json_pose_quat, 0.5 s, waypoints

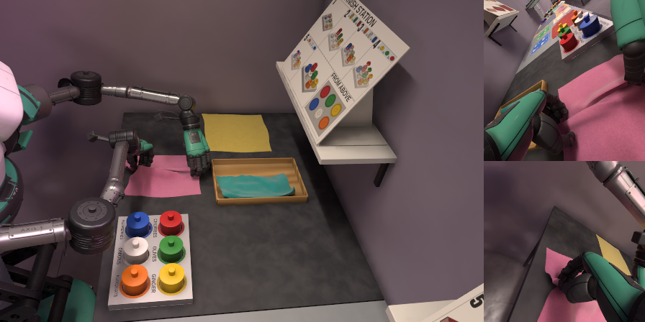R 395 291 814, 0 1 -100, 24 97 0, 0, tips 18 48 121, 22 59 126, 4 55 124, -13 52 122, -28 54 110. L 580 302 795, 1 0 -100, -26 96 -1, 36, tips 15 -21 124, 21 -72 125, 4 -73 125, -13 -73 122, -28 -75 109. Base. Camera 547 -730 1694, 15 76 -64, 99 -11 10
{"right": {"position": [0.395, 0.291, 0.814], "rotation": [0.002, -0.121, -0.993, -0.003], "gripper": 0.000, "thumb": [0.018, 0.048, 0.121], "index": [0.022, 0.059, 0.126], "middle": [0.004, 0.055, 0.124], "ring": [-0.013, 0.052, 0.122], "little": [-0.028, 0.054, 0.110]}, "left": {"position": [0.580, 0.302, 0.795], "rotation": [0.007, -0.133, 0.991, -0.002], "gripper": 0.036, "thumb": [0.015, -0.021, 0.124], "index": [0.021, -0.072, 0.125], "middle": [0.004, -0.073, 0.125], "ring": [-0.013, -0.073, 0.122], "little": [-0.028, -0.075, 0.109]}, "base": [0.000, 0.000, 0.000]}

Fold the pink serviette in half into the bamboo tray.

{"right": {"rotation": [0.005, -0.127, -0.992, -0.002], "thumb": [0.018, 0.058, 0.117], "index": [0.020, 0.045, 0.121], "middle": [0.004, 0.052, 0.123]}, "left": {"position": [0.579, 0.306, 0.791], "rotation": [0.007, -0.132, 0.991, -0.003], "gripper": 0.003, "thumb": [0.017, -0.045, 0.119], "index": [0.021, -0.059, 0.123], "middle": [0.004, -0.065, 0.124], "ring": [-0.013, -0.065, 0.122], "little": [-0.028, -0.067, 0.109]}}
